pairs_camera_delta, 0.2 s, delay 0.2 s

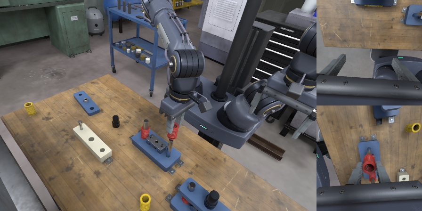R 50 67 631, -10 76 64, -71 40 -58, 31. L 312 41 533, -9 76 65, -70 -51 50, 110. Base. Camera 636, 9 -76 -64

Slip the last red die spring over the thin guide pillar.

R: position x=-1 y=+10 z=+7 grip=-31 | L: position x=+0 y=+0 z=+0 rotation rx=-0.1 ry=+0.0 rz=+0.0 | base forward=+0 left=+0 turn_left=+0.0
